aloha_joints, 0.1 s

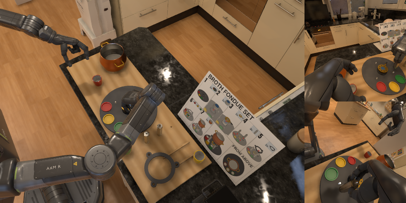R joints 84 26 -84 55 120 -86 -85, 538 -130 134, 0 0 -100, -38 93 0, 18, tips 15 30 124, 24 63 125, 6 63 125, -10 43 56, -22 42 51. L joints 106 68 -99 124 78 -48 73, 442 169 246, 0 -53 -85, -100 0 0, 66, tips 15 -7 125, 24 -87 126, 6 -87 125, -10 -40 66, -22 -39 59. Torso joints 388. Base. Camera 310 -640 1074, 30 45 -84, 84 -55 0
[1.842, 1.193, -1.724, 2.158, 1.361, -0.833, 1.282, 0.68, 0.015, -0.007, 0.125, 0.024, -0.087, 0.126, 0.006, -0.087, 0.125, -0.010, -0.040, 0.066, -0.022, -0.039, 0.059, 1.473, 0.452, -1.458, 0.953, 2.098, -1.505, -1.484, 0.19, 0.015, 0.030, 0.124, 0.024, 0.063, 0.125, 0.006, 0.063, 0.125, -0.010, 0.043, 0.056, -0.022, 0.042, 0.051, 0.388, 0.000, 0.000, 0.000]

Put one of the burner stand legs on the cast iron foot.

[1.842, 1.193, -1.723, 2.158, 1.360, -0.833, 1.283, 0.69, 0.015, -0.006, 0.125, 0.024, -0.088, 0.126, 0.006, -0.087, 0.125, -0.010, -0.040, 0.066, -0.021, -0.039, 0.059, 1.456, 0.420, -1.455, 0.965, 2.089, -1.562, -1.573, 0.03, 0.017, 0.042, 0.120, 0.023, 0.056, 0.123, 0.006, 0.056, 0.123, -0.011, 0.043, 0.056, -0.022, 0.042, 0.051, 0.388, 0.000, 0.000, 0.000]
